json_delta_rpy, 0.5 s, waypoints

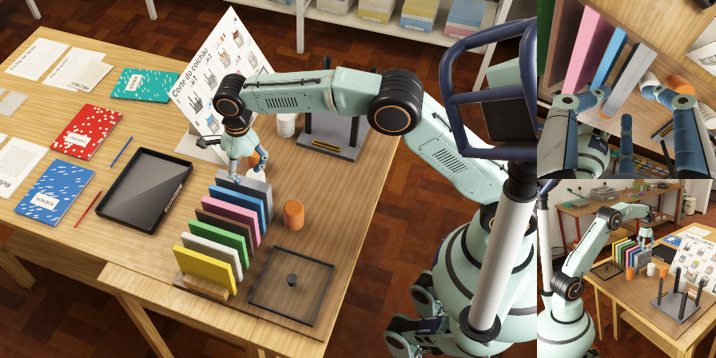R 555 238 205, -2 3 -100, 26 -96 -4, 50, tips 0 -33 147, 28 17 147, -28 17 147. Base. Camera -40 807 1257, 40 -44 -80, -79 -61 -6

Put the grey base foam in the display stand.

{"arm": {"position": {"x": 0.8, "y": -0.5, "z": -39.6}, "rotation": {"roll": 0.3, "pitch": -0.1, "yaw": -0.3}, "grip": 0.36, "thumb": {"thumb_x": 0.0, "thumb_y": -0.1, "thumb_z": 0.2}, "index": {"index_x": 0.3, "index_y": 0.3, "index_z": 0.1}, "middle": {"middle_x": -0.3, "middle_y": 0.3, "middle_z": 0.1}}, "base": {"forward": -0.1, "left": -0.1, "turn_left": 0.0}}
